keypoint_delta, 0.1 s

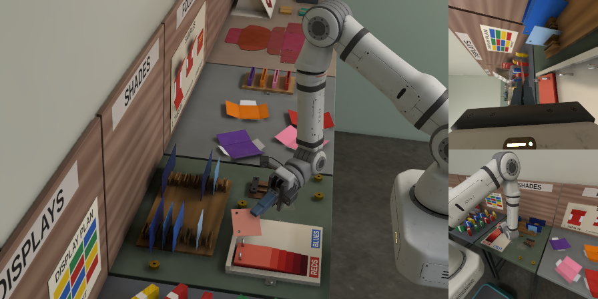R 127 957 1322, -63 27 -72, 0 94 34, 2. Base. Camera 1067, 3 51 86, 100 -5 0

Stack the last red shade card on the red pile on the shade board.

R515513476484503516488495510 B500500500
